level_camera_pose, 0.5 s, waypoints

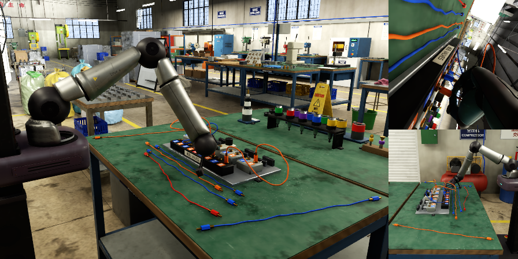R 83 421 1227, 64 33 69, -73 0 68, 0, tips 17 38 106, 19 54 109, 7 45 63, -10 43 56, -22 42 50. Base. Camera 510, 0 27 96, 100 0 0
R521605557564533569427500568000t500500500i500500500m500500500r500500500l500500500 B500500500

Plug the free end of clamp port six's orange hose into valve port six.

R521610555564534569427501568000t504525481i506475479r500501499l500500501 B499500500
